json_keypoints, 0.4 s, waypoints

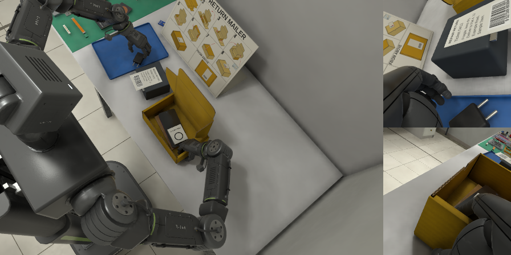R 396 -116 775, -28 -3 -96, -12 99 0, 17, tips 13 24 105, 17 54 106, 3 54 105, -11 55 102, -23 56 92. L 507 366 807, 0 -1 -100, -52 85 -1, 49, tips 13 -9 105, 18 -71 105, 3 -70 105, -10 -71 102, -23 -69 93. Base. Camera 121 -323 1934, 30 23 -93, 79 -60 11
{"right": {"points": [428.9, -111.7, 890.1, 397.9, -134.2, 774.8, 393.3, -97.0, 774.9], "thumb": [12.7, 24.2, 104.5], "index": [17.3, 54.4, 105.6], "middle": [3.4, 54.3, 105.0], "ring": [-10.8, 54.9, 102.3], "little": [-23.1, 56.4, 91.8]}, "left": {"points": [507.0, 367.1, 926.7, 488.9, 395.3, 806.4, 525.3, 336.2, 807.1], "thumb": [12.6, -8.6, 104.5], "index": [17.7, -70.7, 105.5], "middle": [3.2, -70.4, 105.4], "ring": [-10.3, -71.1, 102.5], "little": [-22.7, -69.4, 93.2]}, "base": [0.0, 0.0, 0.000]}

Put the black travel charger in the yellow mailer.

{"right": {"points": [429.0, -111.8, 890.0, 398.0, -134.1, 774.7, 393.4, -97.2, 774.8], "thumb": [12.5, 23.9, 104.7], "index": [17.3, 54.2, 105.6], "middle": [3.4, 53.7, 104.8], "ring": [-10.7, 54.5, 102.2], "little": [-23.1, 56.1, 91.8]}, "left": {"points": [505.5, 367.7, 902.9, 489.6, 392.4, 782.6, 521.7, 340.4, 783.2], "thumb": [12.6, -12.8, 104.1], "index": [17.7, -68.2, 105.5], "middle": [3.2, -69.4, 105.4], "ring": [-10.3, -70.6, 102.5], "little": [-22.7, -71.4, 92.1]}}
